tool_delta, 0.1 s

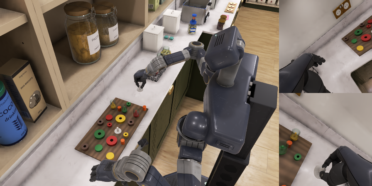R 3 918 1050, 0 100 0, -84 0 54, 1, tips 15 35 124, 16 57 125, 6 45 63, -10 42 56, -22 42 51. L -102 788 387, 0 100 0, 90 0 -44, 96, tips 15 12 123, 21 -106 124, 4 -106 125, -13 -107 122, -28 -104 102. Base. Camera 1047, 0 68 73, 100 0 0

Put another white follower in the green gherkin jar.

R448510489500500503499t501511497i502490496m500500500r500500500l500500500 L500500500 B500500500
